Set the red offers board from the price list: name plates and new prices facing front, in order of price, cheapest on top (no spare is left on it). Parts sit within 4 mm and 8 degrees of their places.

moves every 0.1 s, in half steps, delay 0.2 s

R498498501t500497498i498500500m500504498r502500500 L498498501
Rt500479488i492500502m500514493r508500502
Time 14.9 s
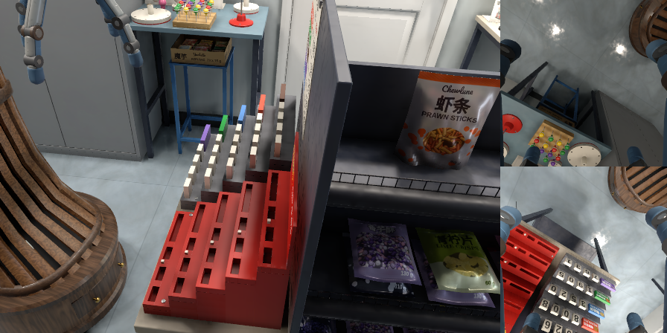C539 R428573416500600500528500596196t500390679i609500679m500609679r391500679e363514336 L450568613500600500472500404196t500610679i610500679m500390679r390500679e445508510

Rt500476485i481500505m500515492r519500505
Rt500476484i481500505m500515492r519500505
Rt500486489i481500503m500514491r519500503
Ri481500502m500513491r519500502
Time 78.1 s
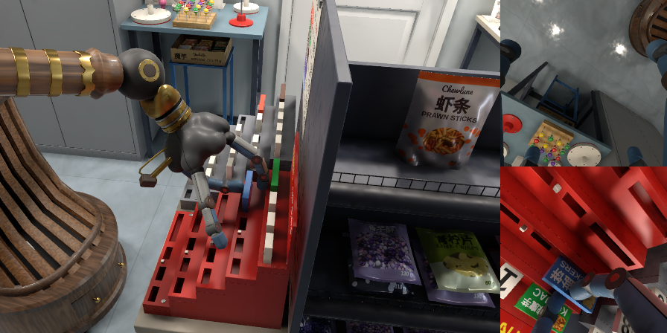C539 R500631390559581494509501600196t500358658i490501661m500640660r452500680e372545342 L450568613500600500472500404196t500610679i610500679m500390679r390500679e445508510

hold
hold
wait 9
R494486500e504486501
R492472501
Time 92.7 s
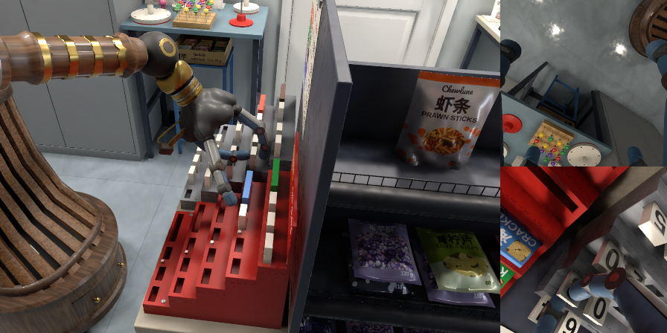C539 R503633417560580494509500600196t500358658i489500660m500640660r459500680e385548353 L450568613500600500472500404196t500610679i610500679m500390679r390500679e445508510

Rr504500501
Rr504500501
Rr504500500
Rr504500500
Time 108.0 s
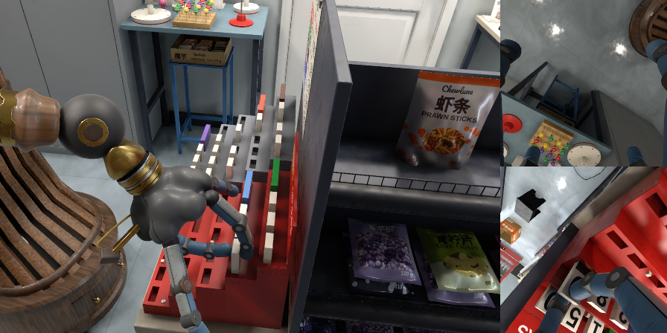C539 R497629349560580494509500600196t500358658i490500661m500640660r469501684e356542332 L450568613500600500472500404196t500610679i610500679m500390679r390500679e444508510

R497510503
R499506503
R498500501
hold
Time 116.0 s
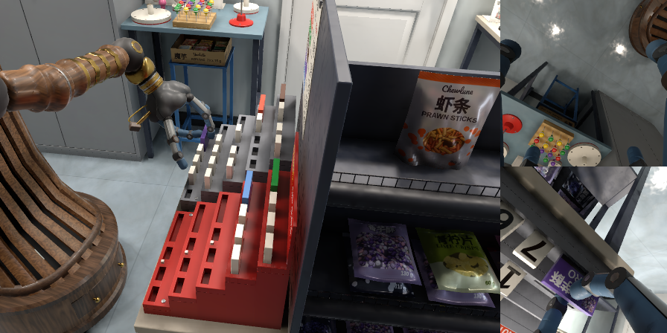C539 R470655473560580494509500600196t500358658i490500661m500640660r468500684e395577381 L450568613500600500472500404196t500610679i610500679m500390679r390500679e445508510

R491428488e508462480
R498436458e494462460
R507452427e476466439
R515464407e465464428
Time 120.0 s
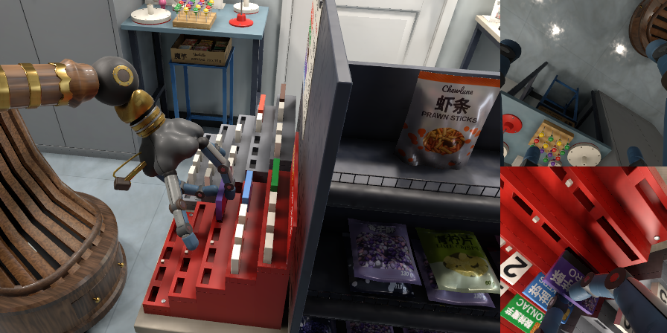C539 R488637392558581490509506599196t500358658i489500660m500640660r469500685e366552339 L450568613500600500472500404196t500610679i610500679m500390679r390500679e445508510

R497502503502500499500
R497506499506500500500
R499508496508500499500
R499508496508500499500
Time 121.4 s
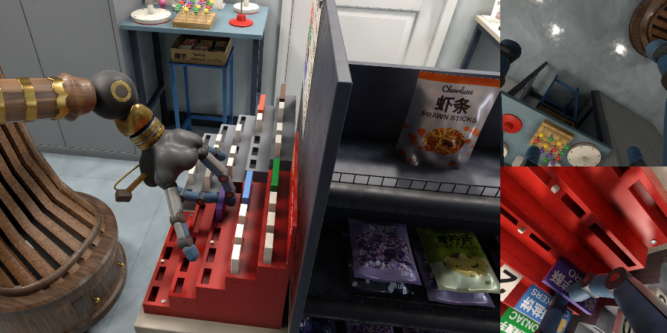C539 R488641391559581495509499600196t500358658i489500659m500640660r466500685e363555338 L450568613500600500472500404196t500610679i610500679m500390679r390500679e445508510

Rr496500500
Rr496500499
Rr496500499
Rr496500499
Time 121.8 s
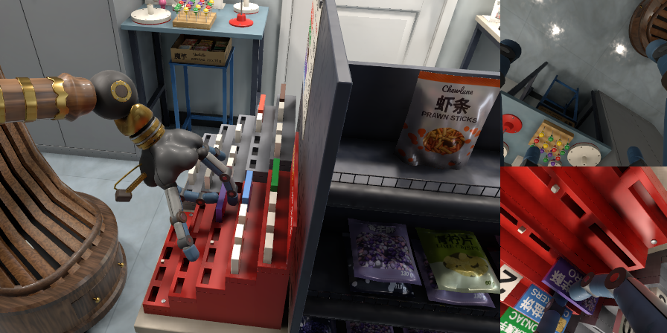C539 R488641391559581495509499600196t500358658i489500660m500640660r461500685e363555338 L450568613500600500472500404196t500610679i610500679m500390679r390500679e445508510

Rr496500499
Rr496500499
Rr496500499
R496496501r496500499
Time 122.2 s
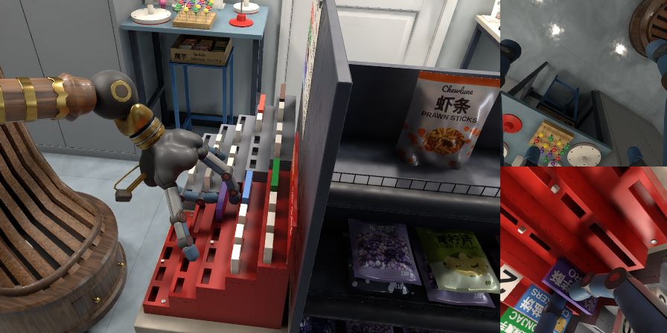C539 R488641391559581495509499600196t500358658i489500660m500640660r457500683e363555338 L450568613500600500472500404196t500610679i610500679m500390679r390500679e445508510

R494488502r496500499
R492476501r498500499
R490458502r500500499
R486448509r501500498
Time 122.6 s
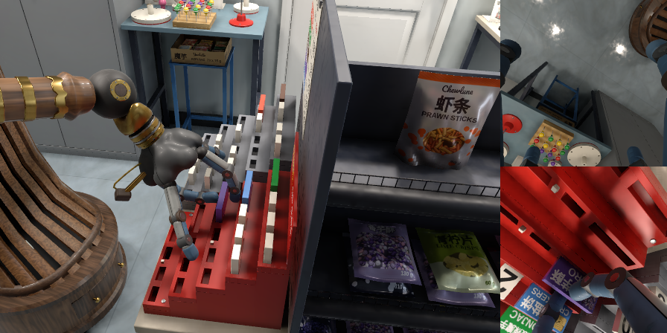C539 R487639391559581495509499600196t500358658i489500660m500640660r452500682e363554337 L450568613500600500472500404196t500610679i610500679m500390679r390500679e445508510

R476460532r502500498
R466482557r502500498e508498504
R458510577499500498500e516520513
R455530587
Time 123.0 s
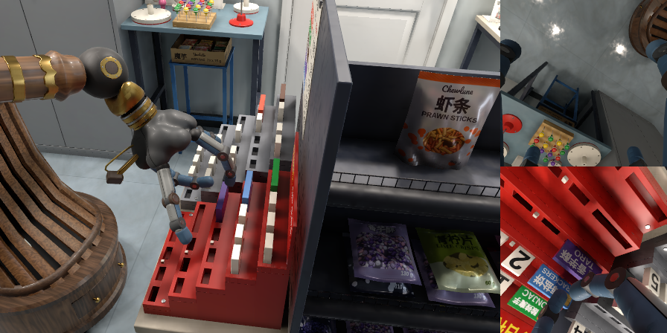C539 R484631394559581495509499600196t500358658i489500660m500640660r454500680e362550336 L450568613500600500472500404196t500610679i610500679m500390679r390500679e445508510

R454540589
R453540587
R453540587499498498500
R456540584
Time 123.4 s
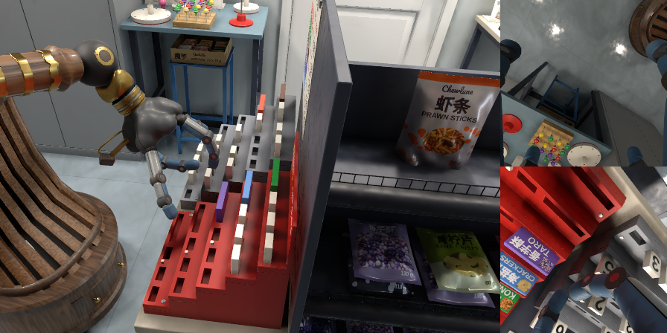C539 R474637414560580495509499600196t500358658i489500660m500640660r455500679e366560341 L450568613500600500472500404196t500610679i610500679m500390679r390500679e445508510

R466552570e524548538
R478562551
R490562525
R500554506
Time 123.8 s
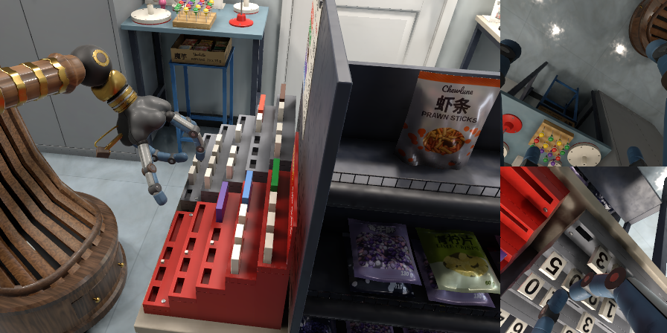C539 R466648431560580495509500600196t500358658i489500660m500640660r455500679e370571349 L450568613500600500472500404196t500610679i610500679m500390679r390500679e445508510

R506540498
R504526499500500500500
R502510499
hold
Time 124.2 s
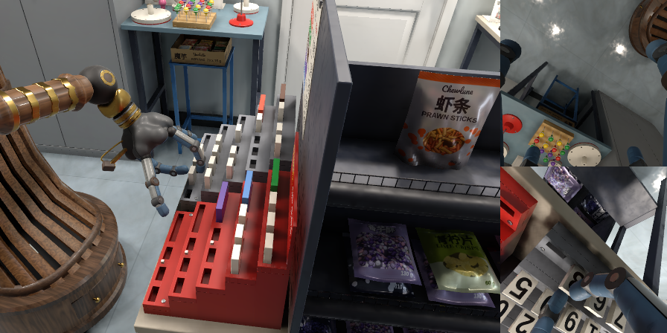C539 R467659432560580495509500600196t500358658i489500660m500640660r455500679e369577351 L450568613500600500472500404196t500610679i610500679m500390679r390500679e445508510

hold
hold
hold
hold
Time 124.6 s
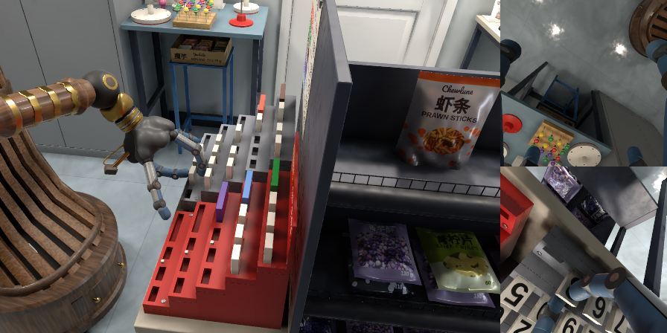C539 R467660432560580495509500600196t500358658i489500660m500640660r455500679e370577351 L450568613500600500472500404196t500610679i610500679m500390679r390500679e445508510

R497498499
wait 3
Rr504500501
hold
Rr504500501
Rr504500501
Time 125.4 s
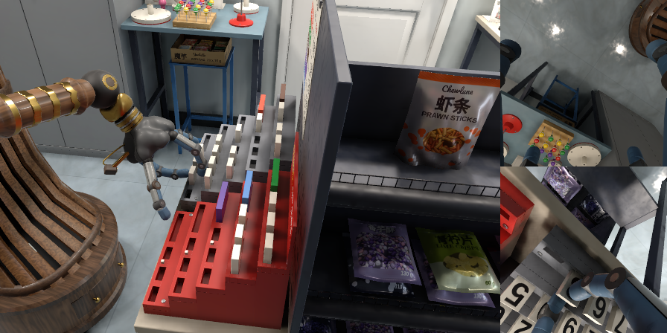C539 R467660432560580495509500600196t500358658i489500660m500640660r457500679e369577351 L450568613500600500472500404196t500610679i610500679m500390679r390500679e445508510

Rr504500501
Rr504500501
Rr504500501
Rr504500500
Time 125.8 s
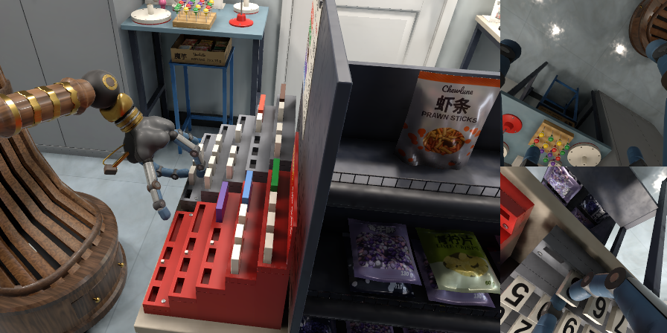C539 R467660432560580495509500600196t500358658i489500660m500640660r461500681e369577351 L450568613500600500472500404196t500610679i610500679m500390679r390500679e445508510

Rr504500500
Rr504500500
Rr504500500
Ri501500500r504500500
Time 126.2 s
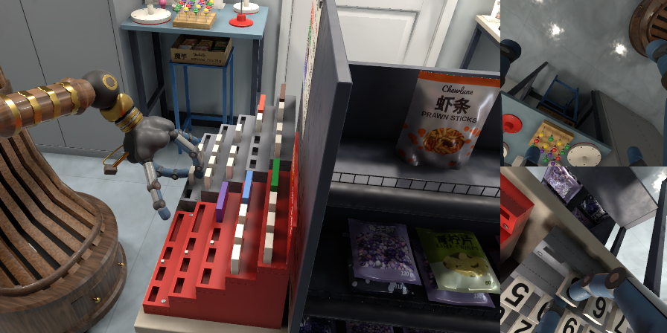C539 R467660432560580495509500600196t500358658i489500660m500640660r466500681e369577351 L450568613500600500472500404196t500610679i610500679m500390679r390500679e445508510

Rr504500500
R497490499i501500501r504500500
R497480499r504500500
R496464499i499500500r504500500
R494450500i498500499e510470492
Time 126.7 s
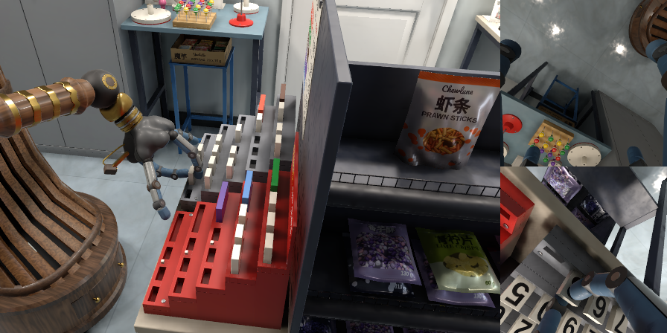C539 R467658432560580495509500600196t500358658i491500661m500640660r468500683e369576351 L450568613500600500472500404196t500610679i610500679m500390679r390500679e445508510

R493436498e508462486
R494428489e502460482
R503434461e489452470
R516444428
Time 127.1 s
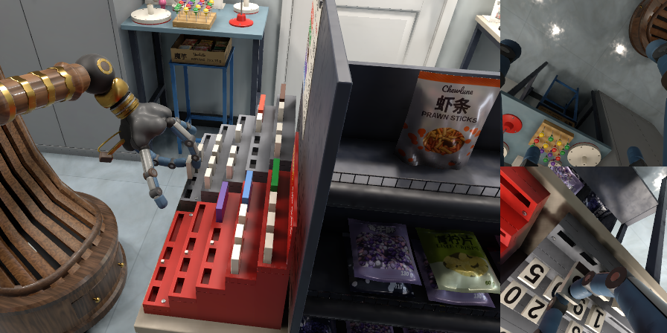C539 R466647432560580495509500600196t500358658i491500662m500640660r469500683e370569347 L450568613500600500472500404196t500610679i610500679m500390679r390500679e445508510

R525458410
R529466404
R531470404
R532468405e471458472
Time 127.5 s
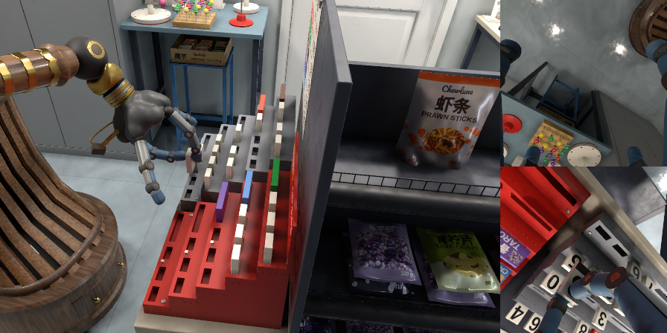C539 R470636416560580495509500600196t500358658i491500662m500640660r469500683e363558339 L450568613500600500472500404196t500610679i610500679m500390679r390500679e445508510

R530468406e474456475
R528470407e477456478
R529470404e479462482
R530472408e484464487
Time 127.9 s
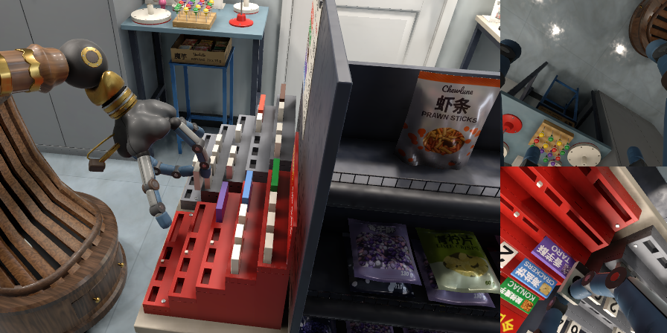C539 R477630395560580495509500600196t500358658i491500662m500640660r469500683e356548333 L450568613500600500472500404196t500610679i610500679m500390679r390500679e445508510

R528490419
R525514440
R518534468
R511544490
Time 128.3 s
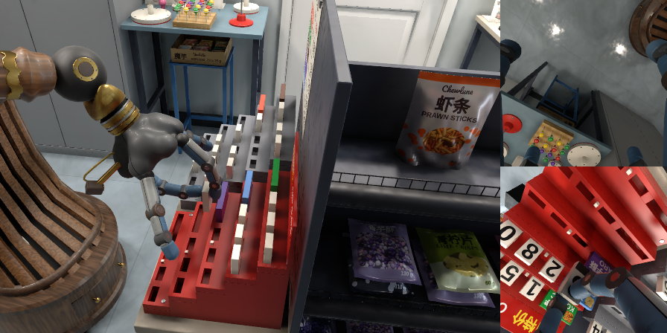C539 R484627376560580495509500600196t500358658i491500662m500640660r469500683e353544330 L450568613500600500472500404196t500610679i610500679m500390679r390500679e444508510

R504538501
R501526504
R499512503
hold
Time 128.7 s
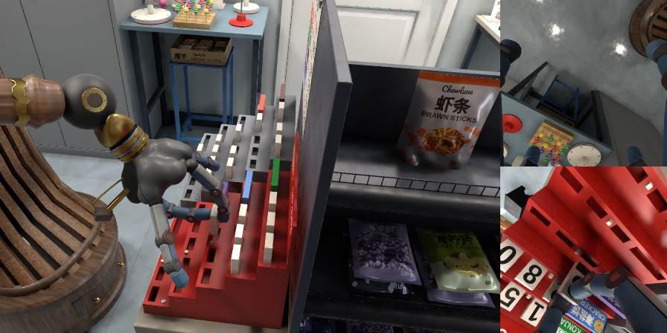C539 R486635373560580495509500600196t500358658i491500662m500640660r469500683e354549332 L450568613500600500472500404196t500610679i610500679m500390679r390500679e444508510

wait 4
R499498503
hold
hold
hold
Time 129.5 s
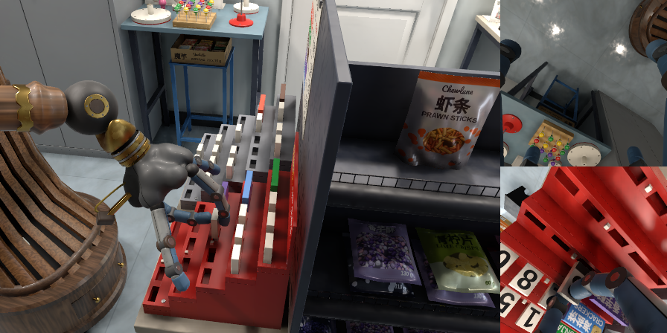C539 R487636374560580495509500600196t500358658i491500662m500640660r469500683e354550332 L450568613500600500472500404196t500610679i610500679m500390679r390500679e444508510

R497500503497500499500
R497502503
R497506503
R498508501
R498510501498500501500
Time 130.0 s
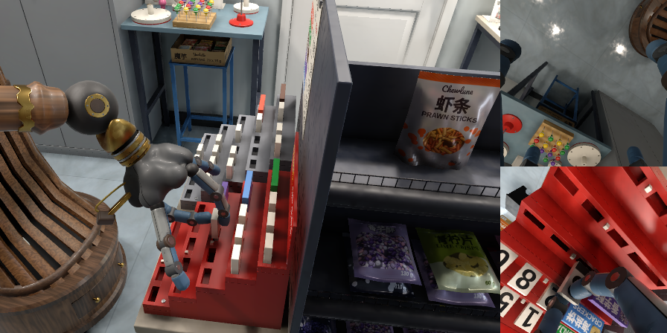C539 R486637374560579494509501600196t500358658i491500662m500640660r469500683e354551332 L450568613500600500472500404196t500610679i610500679m500390679r390500679e444508510

R498512501
R498512501
R498510501e508504505
R499506503e508502505
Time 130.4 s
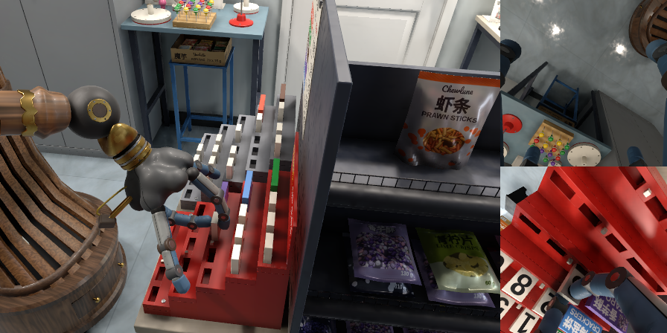C539 R486640374560580493509502600196t500358658i491500662m500640660r469500683e355553333 L450568613500600500472500404196t500610679i610500679m500390679r390500679e444508510

Re506504504
hold
hold
Rr496500500
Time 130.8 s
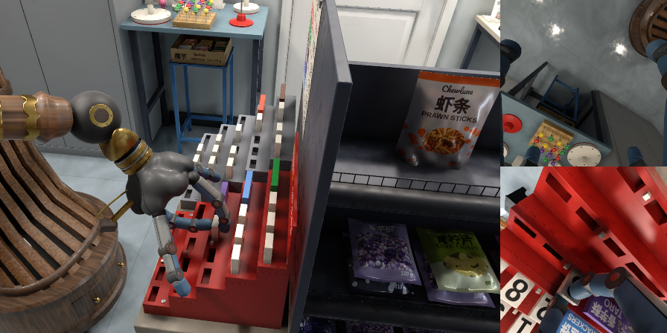C539 R487641374560580493509502600196t500358658i490500661m500640660r468500684e355553333 L450568613500600500472500404196t500610679i610500679m500390679r390500679e445508510

Ri499500498
Ri498500497r496500500
Ri499500499r496500500
Ri501500501r496500500
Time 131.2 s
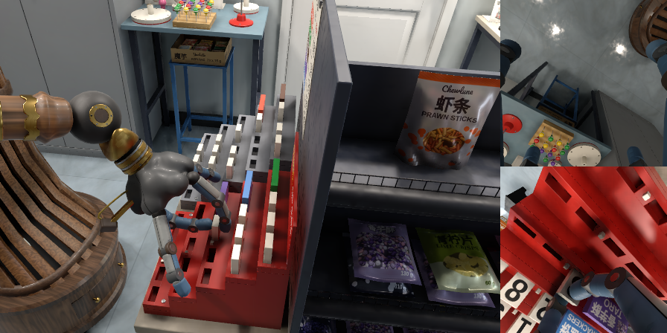C539 R487641374560580493509502600196t500358658i489500660m500640660r465500683e355553333 L450568613500600500472500404196t500610679i610500679m500390679r390500679e445508510

Rr496500499
Rr496500499
Rr496500500
Rr496500499
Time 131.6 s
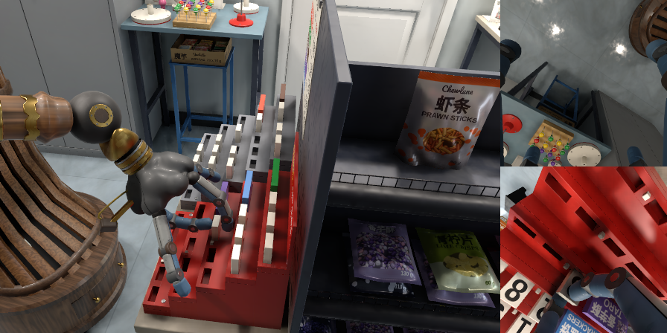C539 R487641374560580493509502600196t500358658i490500660m500640660r461500683e355553333 L450568613500600500472500404196t500610679i610500679m500390679r390500679e445508510

Rr496500499
Rr496500499
Rr496500499
R496496501r496500499
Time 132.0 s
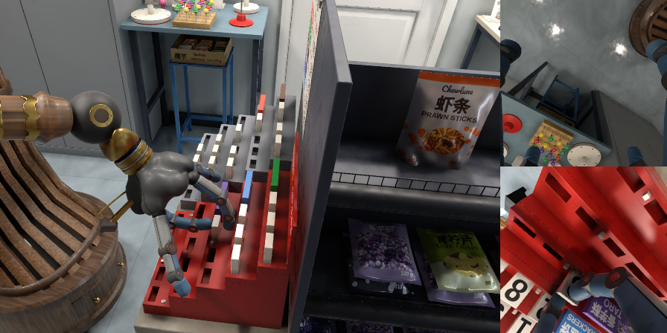C539 R487641374560580493509502600196t500358658i490500660m500640660r456500682e355553333 L450568613500600500472500404196t500610679i610500679m500390679r390500679e445508510

R494486500r498500499
R492474501r501500498
R491456503
R495440508r502500499e504462494
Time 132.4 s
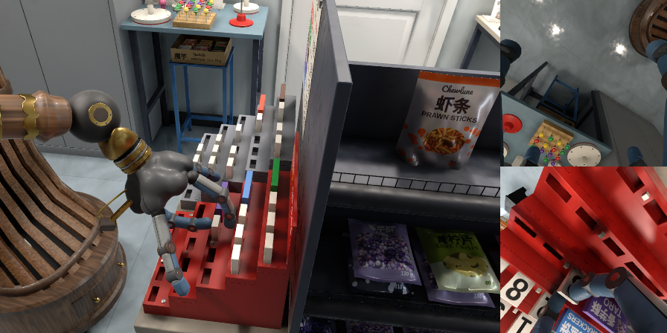C539 R486640374560580493509502600196t500358658i490500660m500640660r453500681e355552333 L450568613500600500472500404196t500610679i610500679m500390679r390500679e445508510

R507436531e525462506
R523442558e547472519
R540454579502500499500e565484532
R547464589e575490541
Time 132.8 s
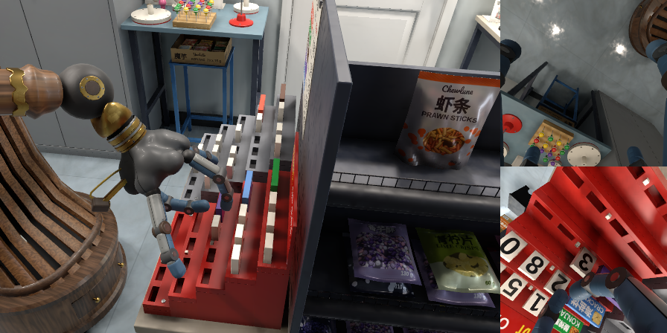C539 R486627378560580494509501600196t500358658i490500660m500640660r455500679e358544333 L450568613500600500472500404196t500610679i610500679m500390679r390500679e445508510

R549468593e582492551
R549468593e579496554
R546468592500500500500e579494559
R546468592e576494562
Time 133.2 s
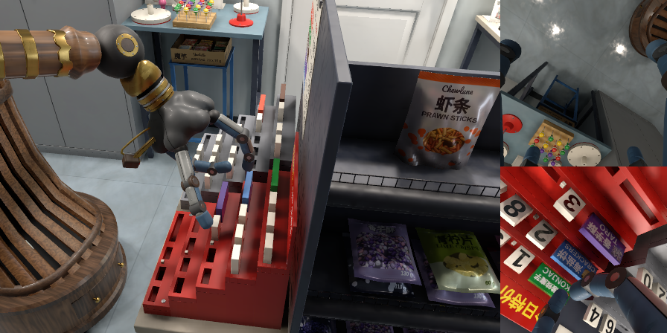C539 R497620397560580494509501600196t500358658i490500660m500640660r455500679e374542342 L450568613500600500472500404196t500610679i610500679m500390679r390500679e445508510

R548468591e573490565
R547472589e570494568
R543492578e560504565
R535516562
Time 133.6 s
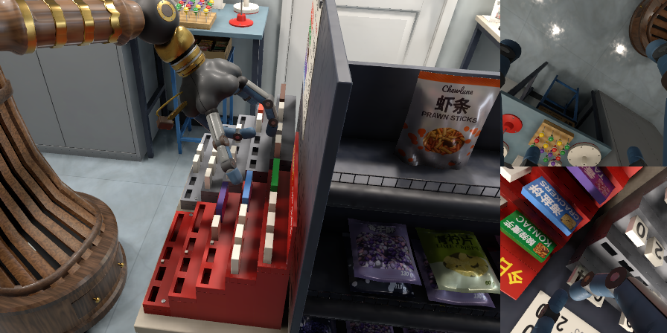C539 R507614415560580494509501600196t500358658i490500660m500640660r455500679e386540352 L450568613500600500472500404196t500610679i610500679m500390679r390500679e444508510

R523536534
R510548509501500497500
R504542499
R502526495
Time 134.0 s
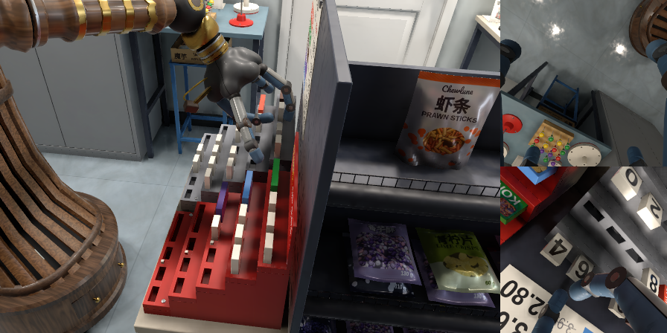C539 R516618428560580494509501600196t500358658i490500660m500640660r455500679e396544364 L450568613500600500472500404196t500610679i610500679m500390679r390500679e444508510

R501512497
hold
hold
hold
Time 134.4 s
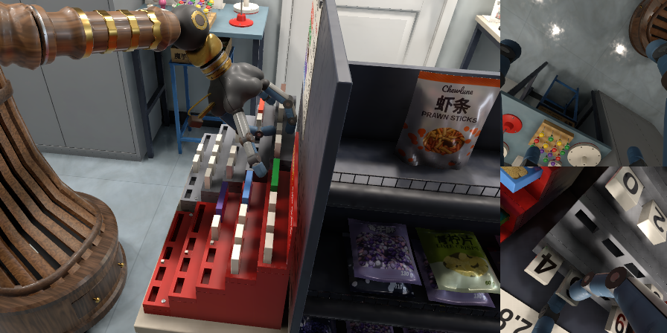C539 R517624428560580494509500600196t500358658i490500660m500640660r455500679e396547365 L450568613500600500472500404196t500610679i610500679m500390679r390500679e444508510

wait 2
R497496497
hold
R497498497
hold
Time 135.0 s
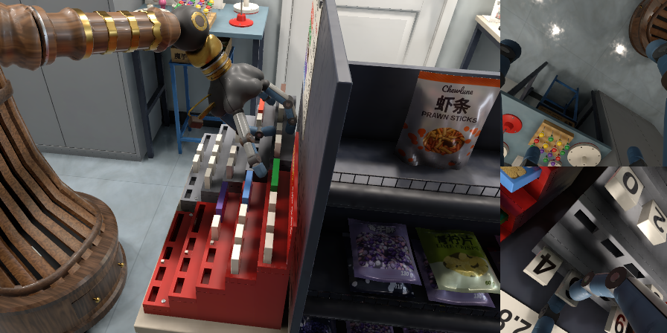C539 R516624428560579494509500600196t500358658i490500660m500640660r455500679e396547365 L450568613500600500472500404196t500610679i610500679m500390679r390500679e444508510

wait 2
Rr504500501
hold
Rr504500501
Rr504500501
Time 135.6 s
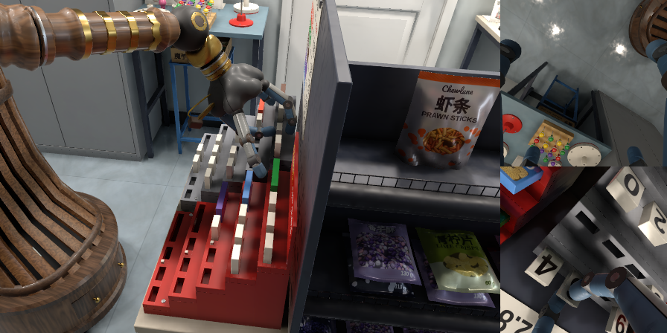C539 R516624427560579494509500600196t500358658i490500660m500640660r457500680e396547365 L450568613500600500472500404196t500610679i610500679m500390679r390500679e444508510

Rr504500501
Rr504500501
Rr504500500
Rr504500500
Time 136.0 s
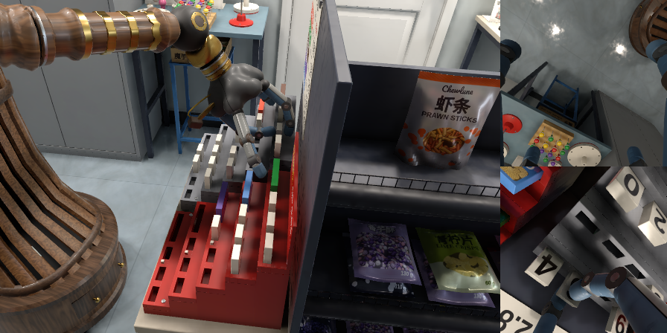C539 R516624428560579494509500600196t500358658i490500660m500640660r462500681e396547365 L450568613500600500472500404196t500610679i610500679m500390679r390500679e444508510

Rr504500500
Rr504500500
Rr504500500
Rr504500500
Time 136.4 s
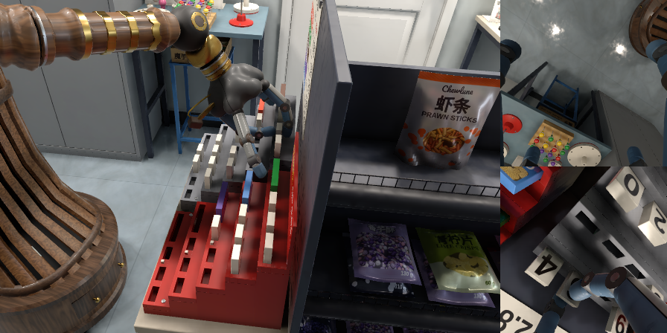C539 R516624428560579494509500600196t500358658i490500660m500640660r466500682e396547365 L450568613500600500472500404196t500610679i610500679m500390679r390500679e444508510

R496496499i500500501r504500500
R496490499
R497480499r504501500e506486504
R496464501i498500499
R492450501i497500498r504501500
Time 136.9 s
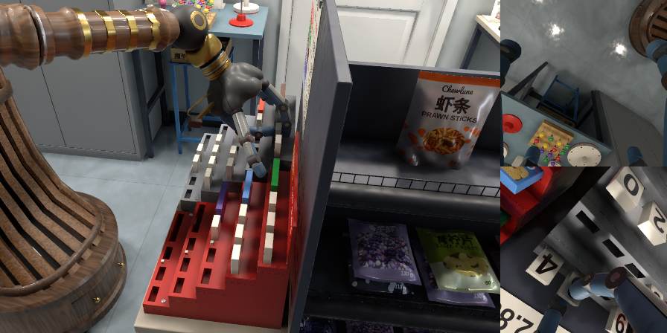C539 R516622427560579494509500600196t500358658i491500661m500640660r468500683e396545364 L450568613500600500472500404196t500610679i610500679m500390679r390500679e444508510

R486436497i496500497r504500500
R480432486e492460484
R470456458
R460488425
